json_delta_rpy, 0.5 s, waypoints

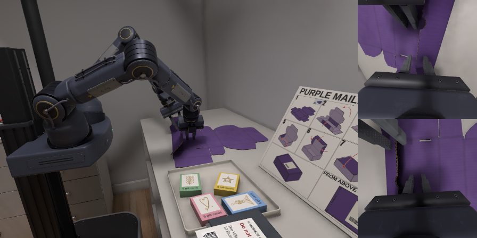R 547 -31 18, 4 48 -88, 100 -9 0, 20. L 513 57 53, 34 -3 -94, -93 9 -34, 30. Base. Camera 355 -976 387, 14 95 -28, 98 -17 -8

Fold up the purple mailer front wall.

{"right": {"position": {"x": -1.7, "y": 0.2, "z": -9.8}, "rotation": {"roll": -0.4, "pitch": 0.3, "yaw": 0.2}, "grip": 0.19}, "left": {"position": {"x": -60.2, "y": 9.1, "z": 42.2}, "rotation": {"roll": 0.4, "pitch": 11.1, "yaw": 5.5}, "grip": 0.00}, "base": {"forward": -0.1, "left": 0.1, "turn_left": 0.0}}
